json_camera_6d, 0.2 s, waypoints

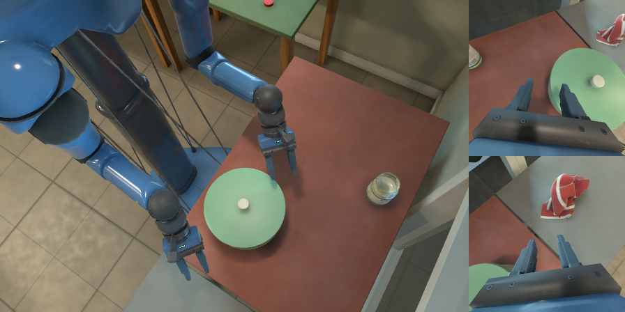R -102 308 974, 31 85 43, -93 36 -5, 42. L 140 46 1050, 23 89 40, -97 25 -2, 53. Base. Camera 1163, -10 -39 -92
{"right": {"position": [-0.102, 0.308, 0.974], "rotation": [0.195, 0.386, -0.902, -0.931, 0.362, -0.047], "gripper": 0.042}, "left": {"position": [0.140, 0.046, 1.050], "rotation": [0.116, 0.386, -0.915, -0.967, 0.254, -0.016], "gripper": 0.053}, "base": [0.000, 0.000, 0.000]}

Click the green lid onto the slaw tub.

{"right": {"position": [-0.102, 0.308, 0.974], "rotation": [0.195, 0.386, -0.902, -0.931, 0.362, -0.047], "gripper": 0.042}, "left": {"position": [0.171, 0.027, 1.061], "rotation": [0.176, 0.381, -0.908, -0.940, 0.339, -0.040], "gripper": 0.053}, "base": [0.000, 0.000, 0.000]}
